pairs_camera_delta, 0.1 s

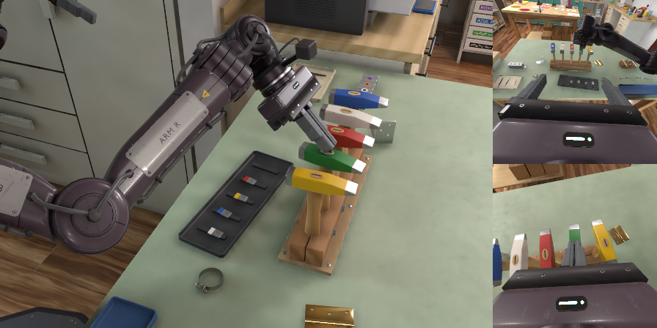R 131 -35 851, 64 75 18, -48 57 -67, 2. L -246 -293 946, 84 54 -9, -45 58 -68, 110. Camera 716, -3 -77 -64

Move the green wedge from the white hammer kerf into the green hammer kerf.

R: position x=+0 y=-2 z=-1 rotation rx=-0.1 ry=+0.0 rz=-0.6 grip=-1 | L: position x=+0 y=+0 z=+0 rotation rx=+0.1 ry=+0.0 rz=-0.1
